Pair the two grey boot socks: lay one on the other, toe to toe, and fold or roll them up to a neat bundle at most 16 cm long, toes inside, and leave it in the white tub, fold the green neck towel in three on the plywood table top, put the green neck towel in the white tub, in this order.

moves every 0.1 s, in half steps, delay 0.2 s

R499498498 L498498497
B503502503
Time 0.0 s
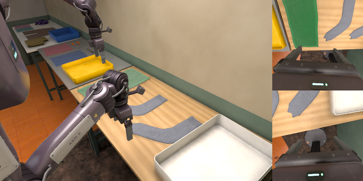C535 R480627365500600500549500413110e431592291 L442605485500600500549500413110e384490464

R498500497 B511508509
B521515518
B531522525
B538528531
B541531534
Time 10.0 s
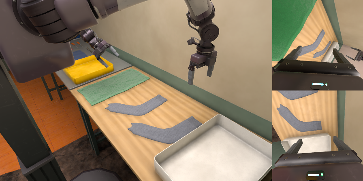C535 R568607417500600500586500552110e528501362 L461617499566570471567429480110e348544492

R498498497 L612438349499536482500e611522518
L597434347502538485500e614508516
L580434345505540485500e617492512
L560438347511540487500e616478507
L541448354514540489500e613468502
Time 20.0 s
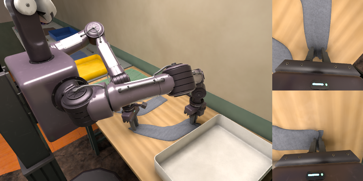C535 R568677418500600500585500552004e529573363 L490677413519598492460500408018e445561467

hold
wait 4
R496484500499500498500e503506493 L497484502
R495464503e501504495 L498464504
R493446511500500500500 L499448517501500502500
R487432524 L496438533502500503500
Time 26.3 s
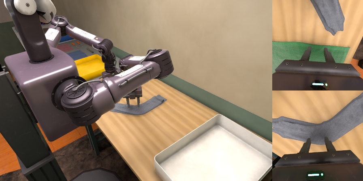C535 R487669450500600500600500502048e517571389 L453659489500600500420500440044e388557502

hold
L498498497
hold
hold
hold
R500516500
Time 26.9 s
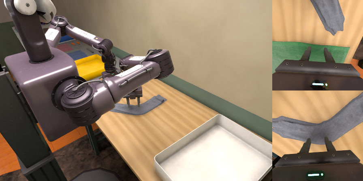C535 R487669450500600500600500502048e517571389 L453659489500600500420500440044e388557502

R499532503
R498536504
R498532504
R498518501
R501504497502500499490
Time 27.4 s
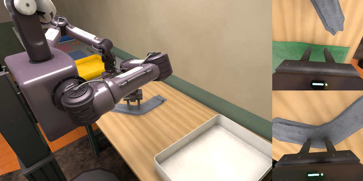C535 R487676451500600500600500502048e516574391 L453659489500600500420500440044e388557502

R501502497500500500490
R501504497500500500490
hold
hold
R501502497500500500490
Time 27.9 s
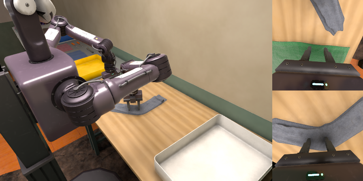C535 R487677451500600500600500502047e516576391 L453659489500600500420500440044e388557502

R500502496500500500490
R500502496500500500490
R500502496500500500490
R501504497500500500490
R502504496500500500491
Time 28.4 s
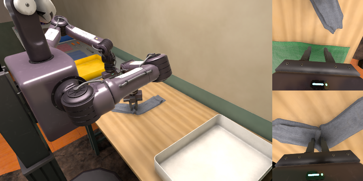C535 R487677451500600500600500502019e516576391 L453659489500600500420500440044e388557502

R501502495500500500494
R500502496500500500495
hold
hold
hold
R500504496500500500490
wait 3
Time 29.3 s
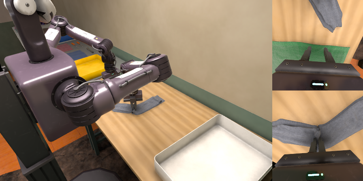C535 R487677451500600500600500502006e516576391 L453659489500600500420500440044e388557502

R501482497
R504460495
R513436495500494500500e503460489
R522420494500488500500e501442486
R534406494500484500500e497422479
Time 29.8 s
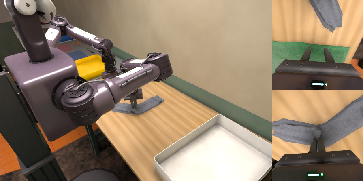C535 R488673451500600500600500502005e517574390 L453660489500600500420500440044e388557502

R543398493500480500500e495422473
R552398494499478498500e493428469
R560406492500480500500e487428470
R574420491500484500500e490444471
R585436491500490500500e496468477
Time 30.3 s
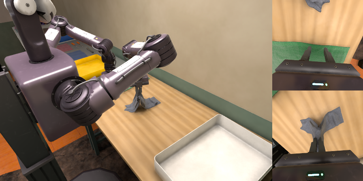C535 R498648450500600500598500519005e517554382 L453659489500600500420500440044e388557502

R593450491500492500500e495480484
R599456490500492500500
R599458490499492498500
R596458489501492497500
R594458490501492497500
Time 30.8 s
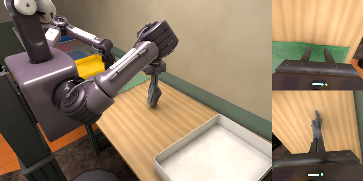C535 R522630448499600500596501529005e515543375 L453659489500600500420500440044e388557502

R592460490502492499500
R570478484501492497500
R538504477501494495500
R494532474504496491500e521502464
R456552473504498491500
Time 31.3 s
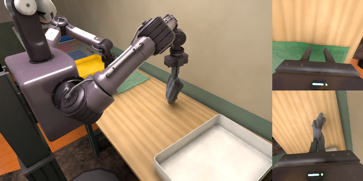C535 R547621446500600500593499536005e513542377 L453659489500600500420500440044e387557502

R440558473504500491500
R438560474504500491500
R442560477504498491500
R443560476504500491500
R443556476506500490500
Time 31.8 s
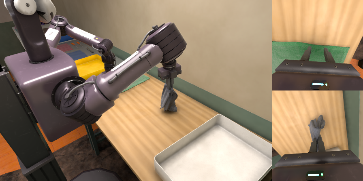C535 R537634439509599503592490537005e519544365 L453659489500600500420500440044e388557502

R446554476504500488500
R450552479506500487500
R453550479507498484500
R453550479507498484500
R453550479507500484500
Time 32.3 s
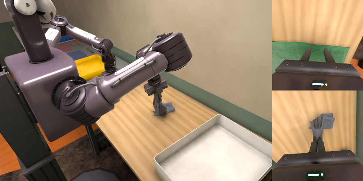C535 R522650433520598508591478536005e523549363 L453659489500600500420500440044e388557502

R453550479507500484500e493520546
R453550479506500483500e487522559
R453550479506500483500e486528562
R455548480507500484500e481536565
R464538482506500487500
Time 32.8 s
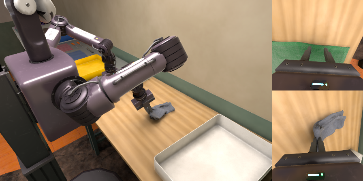C535 R509665428535593514586462534005e522555373 L453659489500600500420500440044e388557502

R473528486504500491529
R486514492501500495500
R495502496
hold
hold
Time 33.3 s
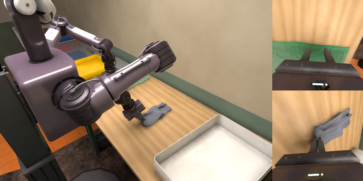C535 R501674424544588518582452533005e517563386 L453659489500600500420500440044e388557502

hold
hold
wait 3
R491482493
R486466492499500503505
R492458498495500515500
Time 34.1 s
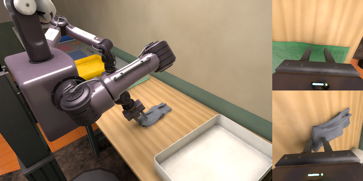C535 R501674424545588517581452533034e517562387 L453659489500600500420500440044e388557502

R506456506489500528512
R518460515486498534500
R529468525485494537521e522486436
R542484535485482533500e512498465
R552502544488472523507e504508495
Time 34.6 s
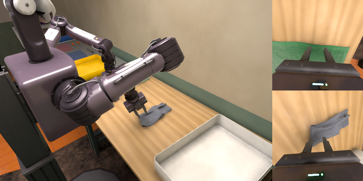C535 R501663426528595511588470536043e522556373 L453659489500600500420500440044e388557502

R553514545490468518500
R552514544490470515504
R540512532493476511500 L499498498
R527508521497484507500
R512504509499492503500
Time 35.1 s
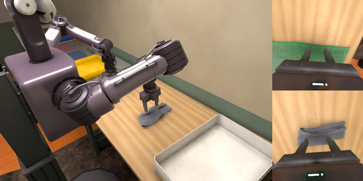C535 R515664438504600502581496559066e523557372 L453659489500600500420500440044e388557502

R503500501
hold
hold
R494508485500494500500
R489520474500488500500
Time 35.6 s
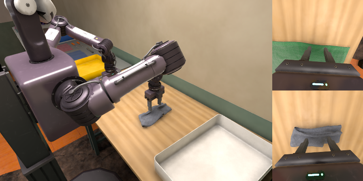C535 R518665441500600500576500565066e522559375 L453659489500600500420500440044e388557502

R491534473500490500500
R495542480500494500500e511538498
R497540490e510540501
R498530497
R499516498
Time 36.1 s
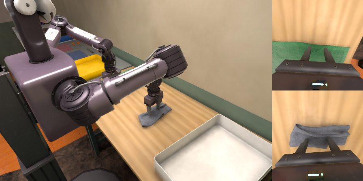C535 R517672436500600500571500570066e524563373 L453659489500600500420500440044e388557502

R498506497500500500490
R498504497500500500490
R501506497500500500490
hold
R498506497498500501490
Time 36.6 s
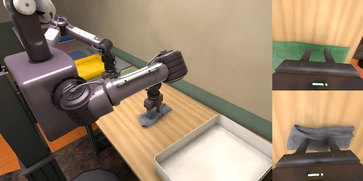C535 R516676436501600500571499570066e525566373 L453659489500600500420500440044e388557502

R498506497498500501490
R500506496500500500490
hold
R499506494498500501490
R499506494498500501490
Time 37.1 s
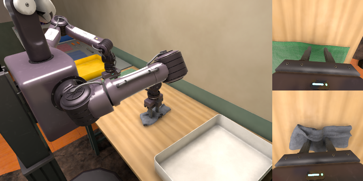C535 R517676436501600501571499570047e525566373 L453659489500600500420500440044e388557502

R497506495500500500490
hold
hold
R500506496498500501490
R500506496498500501490
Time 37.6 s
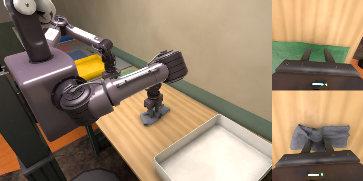C535 R516676436501600501571499570038e525566373 L453659489500600500420500440044e388557502

R500506496498500501490
R500506496500500500490
R499506494499500498490
R499506494497500499490
R499506494498500501492
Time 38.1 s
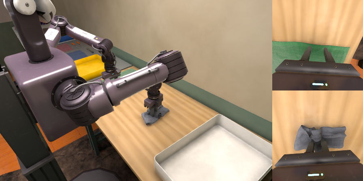C535 R517676436500600501571499570020e525566373 L453659489500600500420500440044e388557502

R499506494500500500492
R499506494500500500493
R500506496498500501493
R500492496498500501493
R499472494
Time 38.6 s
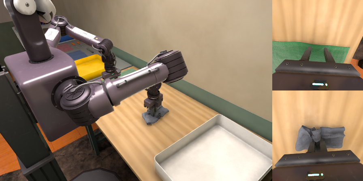C535 R516676436501600501571499570013e525566373 L453659489500600500420500440044e388557502

R505450492
R512432488500502500500
R524418478500504500500e498452466
R537406469500504500500
R544400464500506500500
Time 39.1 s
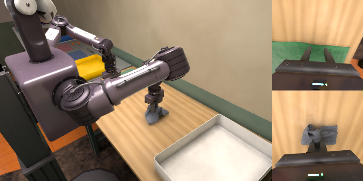C535 R518666435500600500571500570013e525561369 L453659489500600500420500440044e388557502

R546400463500506500500
R551406460500506500500
R558414456499506498500e489464458
R571436448502506496500e489474455
R584458443505506492500
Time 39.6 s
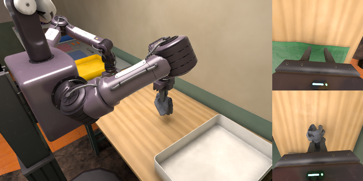C535 R530639426500600501575499566013e524548354 L453659489500600500420500440044e388557502

R593480437507506489500
R595494436507506489500
R596500435507506489500
R595500436507506489500e500512458
R593500437507504489500e499512463
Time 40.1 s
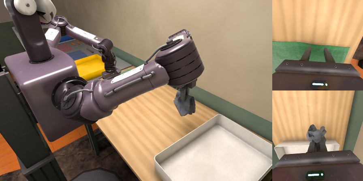C535 R554629410507600505578491562013e523547338 L453659489500600500420500440044e388557502

R593500437509504488500e503526466
R595500436507506489500e506534471
R595500436507506489500e508536479
R592504440509506488500e509536483
R587510443509506488500e510536489
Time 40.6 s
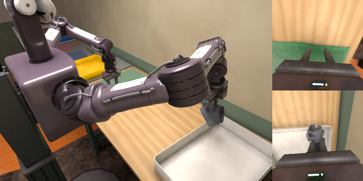C535 R581630392516598512579480558013e523553326 L453659489500600500420500440044e388557502

R568528462510504485500e508546481
R544552481512502481500
R526566496514502477500
R514570508514500477500
R503572510514500480500
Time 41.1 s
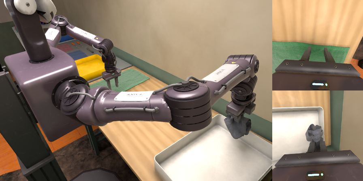C535 R602638380529594519578466552013e525564319 L453659489500600500420500440044e388557502

R497570507513500483500
R486560497511500487500
R471550487508500490500
R464542482507500491500
R464538479505500492500
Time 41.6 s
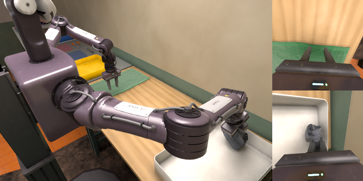C535 R604657380544585528571448548013e522574310 L453659489500600500420500440044e388557502

R465534481506500494500
R469528483506500494500e480520470
R472522484503500493500
R475518485504500495527
R482510490502500496500
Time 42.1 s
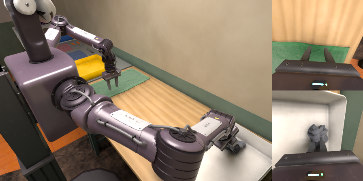C535 R596668374549581532568442545013e516580300 L453659489500600500420500440044e388557502

hold
hold
hold
hold
hold
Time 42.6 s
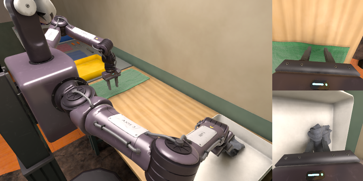C535 R592671372551580533566439544032e513581297 L453659489500600500420500440044e388557502

hold
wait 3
R494496501
hold
hold
hold
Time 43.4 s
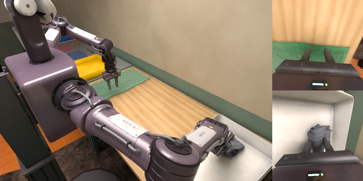C535 R592671372551579533566439544040e513581297 L453659489500600500420500440044e388557502

R487482494
R477464488 L499500498
R470450485498500504500 L499500494
R467442492494500510500 L502500492
R469434511486500523500 L508502490
R469428530477500532500 L515504486500502500500
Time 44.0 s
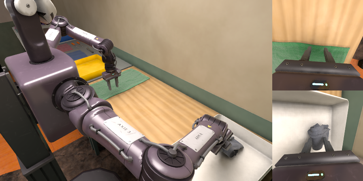C535 R588664370550580533567440545040e508582292 L453659488500600500420500440044e388557502

R452436545476500533500 L522506482500504500500
R430452551479500531500 L528508476500506500500
R407472555483500526500 L531506470500506500500
R392490557486500520500 L531506465499506498500
R387498561487500517500e531470563 L532508467499508498500
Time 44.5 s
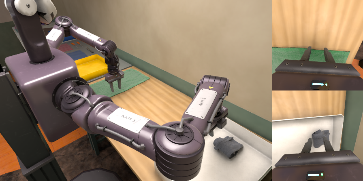C535 R576648378527595518578467553040e518575303 L459661484499600500418500442044e395558501

R386502563488500519500e529454571 L534508468502508499500
R390510561490502518500e525452576 L534508468500506500500
R393522559491504512503e522468575 L533508469499506498500
R394534556493506509500e521490578 L531508470499506498500
R396544555496508509500e519502579 L529508471500506500500
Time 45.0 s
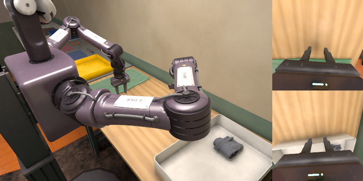C535 R546648395510599507583488555040e525566320 L469663475499600500415500447044e408559498

R398546556498508508500e515504584 L530506473
R403546556499508505500 L529506471500504500500
R407542551499508505500 L526506473499506498500
R417536545499506505500 L522504478499506498500
R438526532498504504500 L516502484
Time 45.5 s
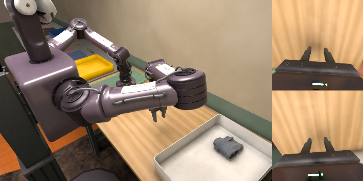C535 R519660411504600502587496549043e530566342 L478666467499600500412499452044e418561493

R461516521499504503500 L510502489502502499500
R480508510 L506500494
hold
hold
hold
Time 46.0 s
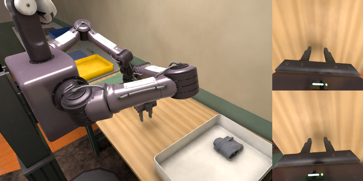C535 R504667419500600500589500545043e530570356 L483667463500600500411500455044e423562491

hold
hold
L496498500
R499500498 L494498501
Le502498499
hold
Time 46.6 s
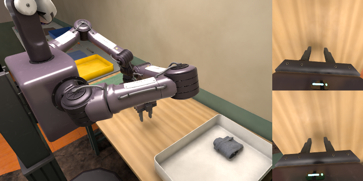C535 R504667419500600500589500545043e530570356 L482667463500600500411500455044e423562491

hold
hold
R499498498 L498500501 B500503501
B501510503
B502521507
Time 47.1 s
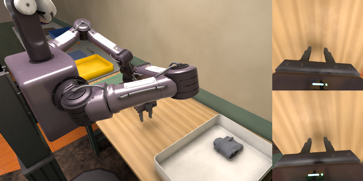C535 R504667419500600500589500545043e530570356 L482667463500600500411500455044e423561491

B504533511
B505543514
B505551516
B505556518
B506560519
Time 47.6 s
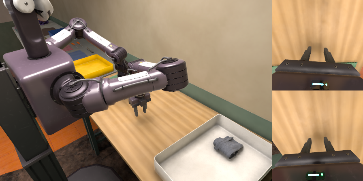C535 R495667433500600500588500548043e522570372 L472667477500600501412500452044e411561503

B506562520
B506561520
B505559519
B505555518
B505549516
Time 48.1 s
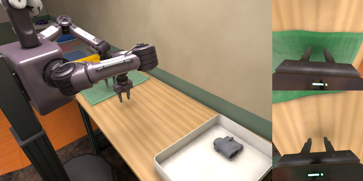C535 R470667467500600500584500554043e502570407 L444667508500600500416500446044e382561529

L500498496 B504541513
B503531510
B502521507
B501509503
hold
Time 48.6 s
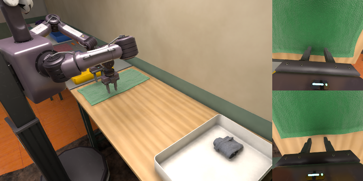C535 R449667491501600500581499559043e485570432 L420667531501600500419500441044e358561548

hold
hold
hold
hold
hold
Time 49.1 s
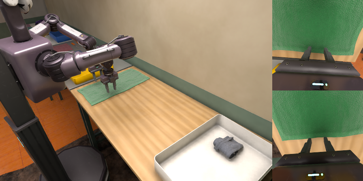C535 R449667492500600500580500560043e484570435 L419667532500600501420500441044e356561550

hold
hold
R493510504500498500500 L490510503500498500500
R486520508 L484522508
R486532508500498500500 L485532509
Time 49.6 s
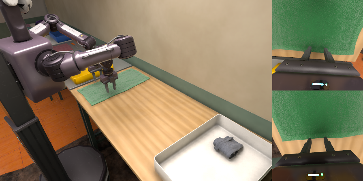C535 R448667493500600500580500560043e484570435 L419667533500600500420500440044e355561550

R491538505 L491538505500498500500
R497534502 L496534500
R497526499 L497524499
R499512498 L499512498
R499502498500500500460 L499504498500500500460
